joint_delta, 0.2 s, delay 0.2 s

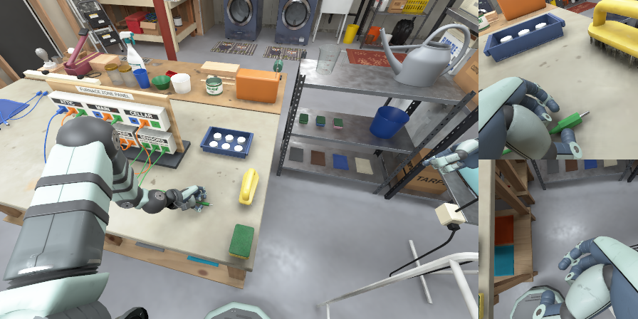R joints 161 23 -28 91 -35 -60 52, 465 -333 348, -20 79 -58, 59 -38 -72, 20, tips 14 17 90, 14 62 91, 5 37 63, -8 34 55. L joints 106 21 -12 105 -50 22 -22, 471 203 10, -2 -54 -84, -100 2 1, 15, tips 14 -20 91, 14 -59 92, 6 -36 63, -8 -34 56. Torso joints 827. Base. Head 10 49. Camera 132 12 677, 65 11 -75, 17 -99 0

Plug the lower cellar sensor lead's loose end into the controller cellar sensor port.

R500500500500500500500501t500500500i500500500m500500500r500500500 L480501508483500503501499t500500500i500500500m500500500r500500499 B500500500
